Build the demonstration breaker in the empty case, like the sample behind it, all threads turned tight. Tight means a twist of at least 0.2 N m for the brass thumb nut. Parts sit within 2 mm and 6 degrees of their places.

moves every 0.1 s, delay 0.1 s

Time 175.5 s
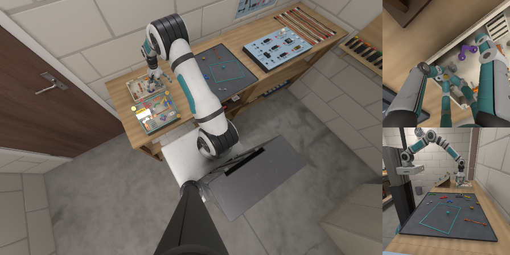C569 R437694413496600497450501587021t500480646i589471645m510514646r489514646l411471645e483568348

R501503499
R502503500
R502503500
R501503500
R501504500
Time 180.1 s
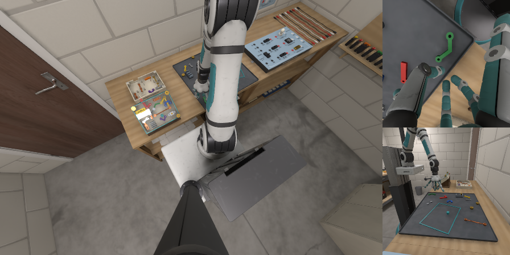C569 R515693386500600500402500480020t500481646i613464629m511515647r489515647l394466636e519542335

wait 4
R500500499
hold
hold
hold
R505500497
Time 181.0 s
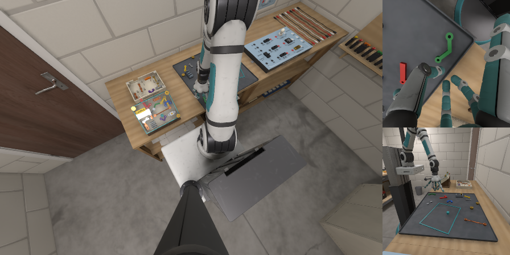C569 R515693386500600500402500480020t500481646i613464629m511515647r489515647l394466636e519542335

R510501495
R514503493500499500500
R517505492
R515511493500499500500
R510517495500499500500
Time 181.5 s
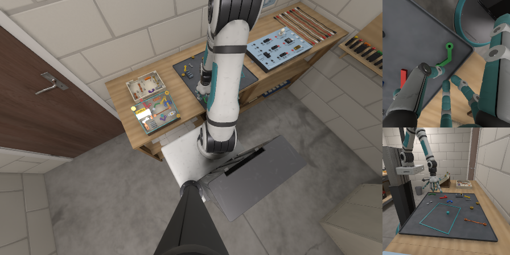C569 R521695383500600500402500479020t500481646i613464629m511515647r489515647l394466636e523543337

R505519497
R502517499
R501511499
R500505499
hold
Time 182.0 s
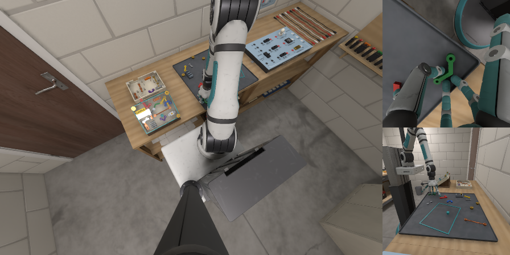C569 R523703382500600500402500478020t500482646i613464629m511515646r490515646l394466636e523547342

hold
Rt500501500m499499500r501499500l493498494
Rt500504500m497497500r503496500
hold
Rt500505500m497496500
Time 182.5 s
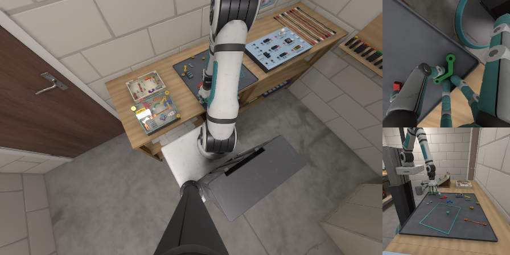C569 R523703383500600500402500478016t500484646i613464629m510513647r490513647l389464631e523547342

Rt500505500m497496500r503496500
Rm497497500r503496500
Rt500505500m496496500r504495500
Rt500501500m495495499r504495499
Rt500501499m498498498r502498498
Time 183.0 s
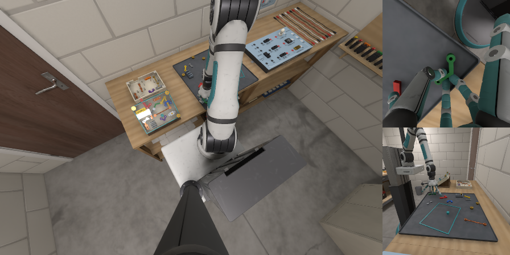C569 R523703383499600501402500478010t500488648i613464629m509510648r491511648l388464630e523547342

Rt500507495i498500501m494494495r505493495l501500501
Rt500514491i495501504m492490492r509489491l504501503
Rt500517489i494502505m490487491r510485490l507502506
Ri494502505m492487491
Ri494502505l506502505
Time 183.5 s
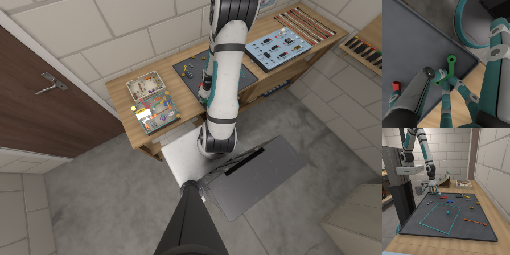C569 R523703382500600500402500479006t500490646i607465634m506510646r493509646l393465634e523547342

Ri494502505r509488492l506502505
Ri494502504m494486492l506502505
Ri494502504l506502504
Ri494502504l502501502
R502502499i493502504r508487492l501500501
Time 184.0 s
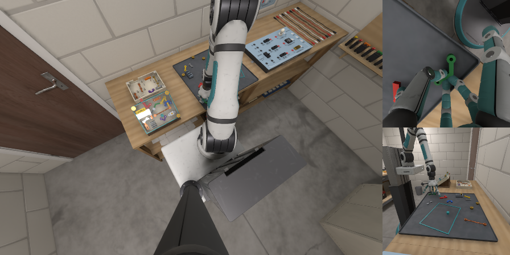C569 R523703382500600500402500478006t500490646i599468640m506509646r493510646l401468641e523547342

R502496499i493502504l502501501
R501488499l501500501
R497477502500501500500i495502502l500500499
R491471507500503500500
R479475516500508500500
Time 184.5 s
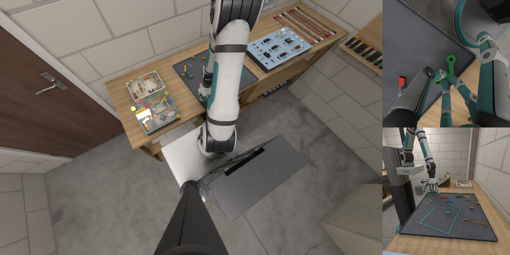C569 R521695384500600500402500480006t500490646i590471645m507509646r493509647l404469643e522542336

R466482527500512500500
R455489535499517499500
R449494538499521499500
R445497536500524500500m494486491r507487491
R442498532501525500500
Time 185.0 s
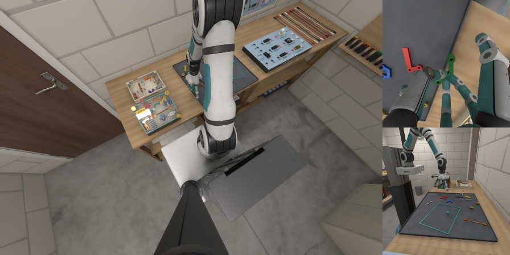C569 R497689402502600499401502515006t500490646i589471645m507509646r493509646l405469643e510547340

R440498528501526500500
R438498525501528500500
R437498521501529500500
R436499519501528500500
R436499517501527500500
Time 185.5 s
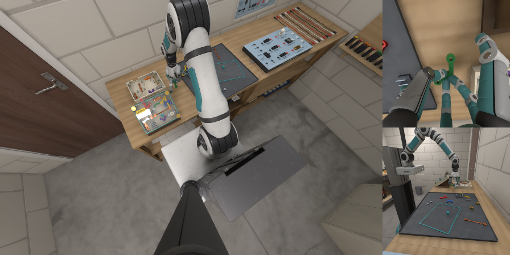C569 R462689415503600499421503562006t500489646i589471645m507509646r493509646l405469643e494559347

R436499516501527500500m494486491r506487492
R436499515501526500500
R437499515501524500500
R442500513501520500500
R449501512501516501500
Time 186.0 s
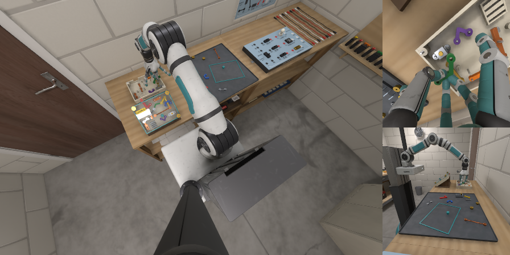C569 R428689424505600499457503590006t500489646i589471645m507509646r493509646l405469643e477578351

R459503510501512501500
R469505507500508501500
R483506504500505501500m495485491r505487492
R494506502
R500504501
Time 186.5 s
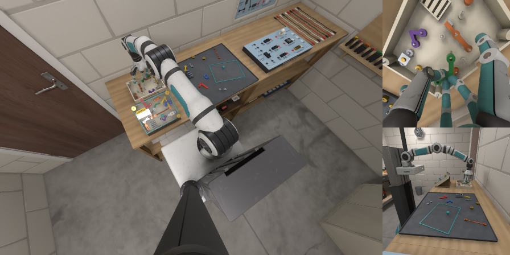C569 R413692427504600498471503596006t500489646i589471645m507508646r493509646l405469643e470595353

R501503500
hold
hold
hold
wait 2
R503499500
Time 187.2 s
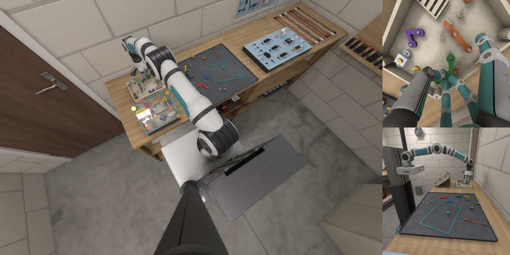C569 R413693427504600498470503595006t500489646i589471645m507508646r493509646l405469643e470595353

hold
hold
Rm496485491
hold
hold
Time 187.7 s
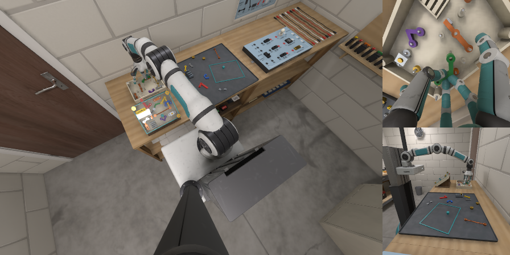C569 R413693427504600498470503595006t500489646i589471645m507508646r493509646l405469643e470595353

R502500498501501501500
R502502498502502502500
R502502498503502503500
R502503498
R501503499
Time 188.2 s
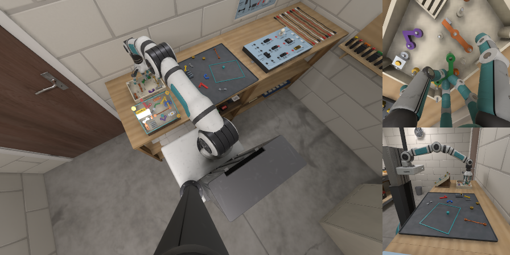C569 R413695427501600501473499596006t500489646i589471645m507508646r493509646l405469643e471591352

R501503499
R501503499
R502503500
R502503500
R502503500t500517489m497485491r504487492
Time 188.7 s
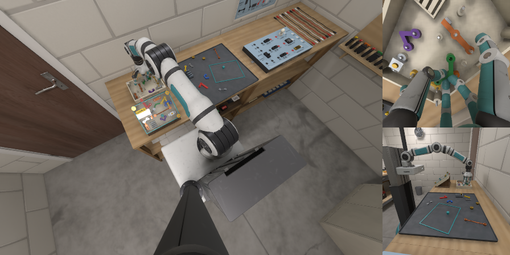C569 R413697427501600501473499596006t500489646i589471645m507508646r493509646l405469643e471593352

R501504499
R502505499
hold
hold
R502503500
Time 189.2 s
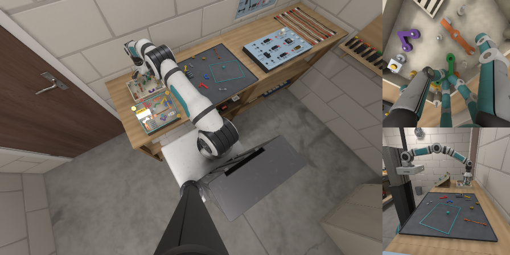C569 R413698427502600502473499596006t500489646i589471645m507508646r493509646l405468643e470594353

hold
hold
R501499500500500500500
hold
hold
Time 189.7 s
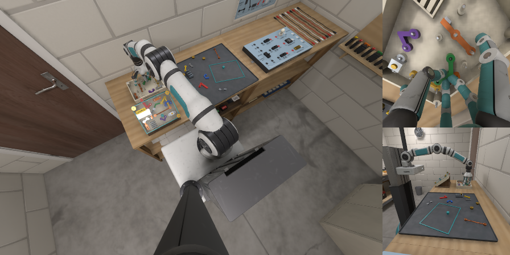C569 R413698427504600501473500596006t500489646i589471645m507508646r493509646l406469644e470596352

Rr503487493
Rt500515491m496489493r504490494
Rt500506497m499495498r501495498l498500499
Rt500499500m501500500r500500499l499500500
Rm501500500r500501500
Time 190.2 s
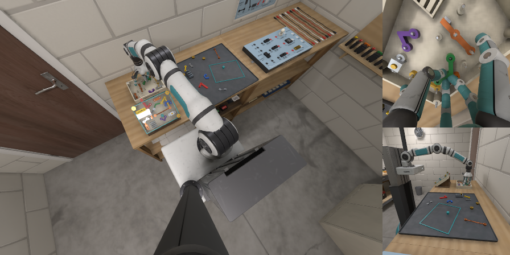C569 R413698427503600501473499596007t500488647i589471645m508509647r493509647l406468644e470595352

Rt500500499m501501499r499501499l501500500
Rt500500499r499501500l501501501
Rt500498499i506498497m502503500r498502500l498500499
hold
Rl497500498
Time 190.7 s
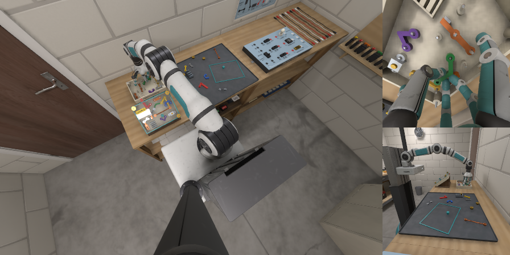C569 R413698427503600501473499596013t500485646i593470643m509511646r491511646l405468643e470595352

R503498499500500502500l495499497
R504496499500500503500l494499496
R503491500
R503485500t500500501i517494488m499500500r501500500l486496490
R504480500t500503501i518494487m497498500r502498500l483495486
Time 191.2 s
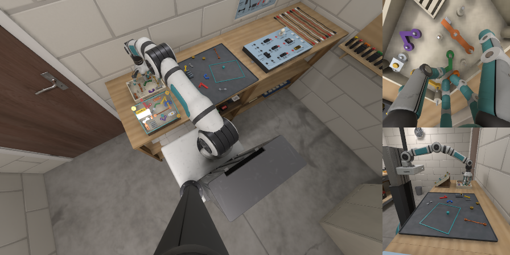C569 R413695427501600501473499596015t500484646i598468640m510512646r491512646l401467640e471591352

R506478501500499501500t500502499i514495490m497498499r502498499l487496489
R515482505t500501500i506498495m499500500r501500500l491498492
R527487510500498500500t500502499m499499499r501499499l495499496
R540492516500496500500t500507497i498501501m497496497r503496497l498499498
R549495519499495500500t500501501i500500499m500499501r500499501l497499497
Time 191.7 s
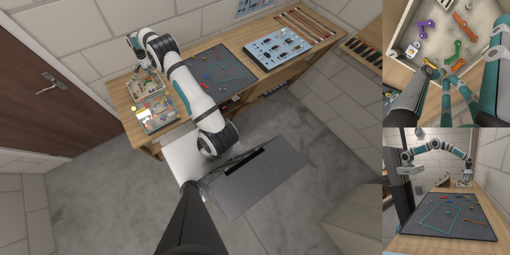C569 R424687431500600502469499595008t500489645i612464630m507510645r493510645l389464631e477583353

R555497522499495500500t500502499i499500500m499498499r501498499l499499499
R558498523500494500500t500497502i502499498m501502502r499503502l498499498
R558497523500493500500i501500500m500501501r500501501l499500499
R558497522500493500500m500501501
R558497523500493499500l499500499
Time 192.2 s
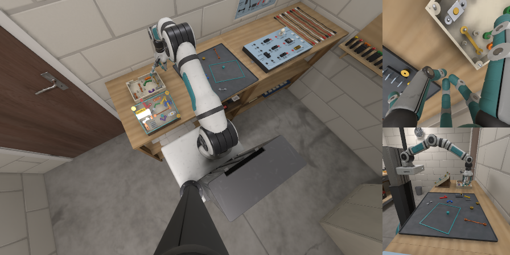C569 R455686444499600500458499591009t500488646i613463629m508510647r492510647l389464631e492578359

R558496523500493499500
R555497521500494500500l497499497
R551498519500495500500
R544500517500497500500i500500499
R535503514500498500500
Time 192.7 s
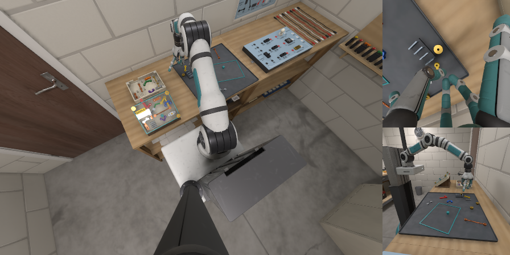C569 R483685455499600500449500586009t500488647i612464630m508510647r492510647l388464630e505581364

R524506509500498499500
R514507504
R507506501i500499500
Ri500500501
R500500499
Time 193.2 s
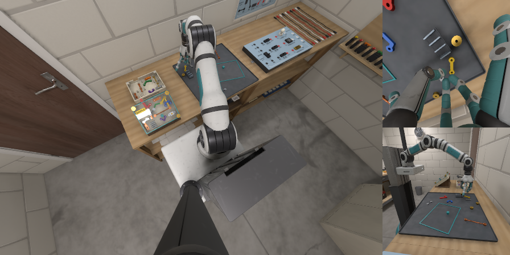C569 R490688458500600500447500585009t500488647i613463629m508510647r492510647l388464630e508584366

Ri500500501
hold
hold
Ri501500499
hold
R499499498i502499498
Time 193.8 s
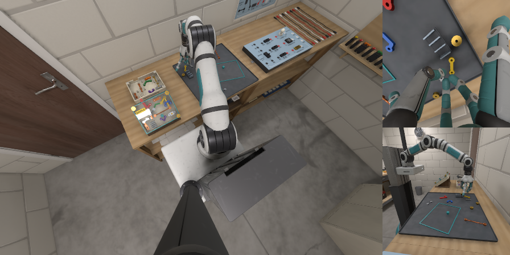C569 R490689458500600500447500585009t500488647i611464631m508510647r492510647l388464630e508584366

hold
hold
Ri501500499
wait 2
R500500497i502500498
R500503494i502499498
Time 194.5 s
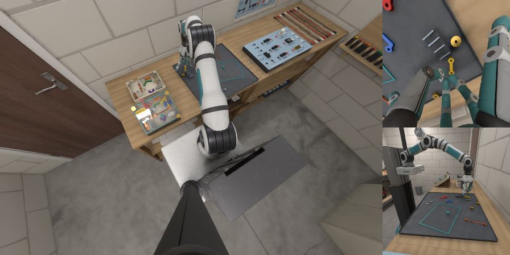C569 R490689458500600500447500585009t500488647i611464631m508510647r492510647l388464630e507584366

R500506489500501500500
R501509485500502500500
R501512484i501500499
R501514487500501500500
R500514492
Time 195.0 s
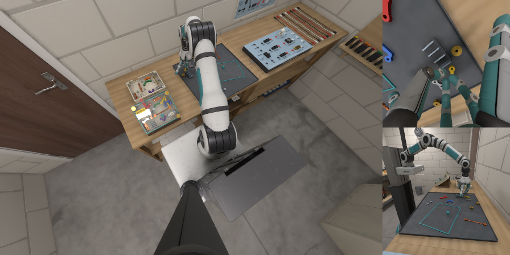C569 R490694452500600500449500586009t500488647i612463630m508510647r492510647l388464630e507580365

R500514496
R501510498i502499498
R501504499
hold
Ri501500499
